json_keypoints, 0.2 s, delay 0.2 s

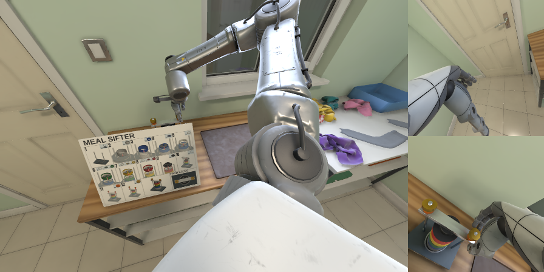R 559 -426 203, -2 -1 -100, 79 -61 -1, 40, tips 14 23 134, 25 79 135, 7 79 136, -11 43 71. L 490 449 372, 0 0 -100, -100 0 0, 104, tips 9 10 133, 25 -112 135, 6 -113 135, -11 -113 131. Base. Head -51 45. Camera 105 -63 626, 44 -55 -71, -78 -62 0
{"right": {"points": [561.0, -425.0, 322.5, 534.9, -407.8, 202.8, 582.4, -444.6, 202.3], "thumb": [14.0, 22.7, 134.0], "index": [25.1, 78.9, 135.2], "middle": [7.3, 79.1, 135.6], "ring": [-10.6, 43.5, 70.8]}, "left": {"points": [490.2, 449.3, 491.6, 428.1, 449.0, 371.8, 551.8, 449.0, 371.5], "thumb": [8.8, 9.9, 133.1], "index": [24.9, -112.5, 134.8], "middle": [6.5, -112.6, 135.3], "ring": [-11.4, -113.3, 131.3]}, "base": [0.0, 0.0, 0.000], "head": [-0.898, 0.787]}

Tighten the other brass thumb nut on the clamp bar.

{"right": {"points": [559.4, -426.5, 323.1, 530.5, -418.3, 203.1, 587.6, -435.1, 203.0], "thumb": [13.8, 22.7, 134.0], "middle": [7.3, 79.0, 135.5], "ring": [-10.6, 43.5, 70.9]}, "left": {"points": [490.3, 448.4, 491.8, 428.3, 448.3, 371.9, 552.0, 448.3, 371.8]}, "head": [-0.895, 0.786]}
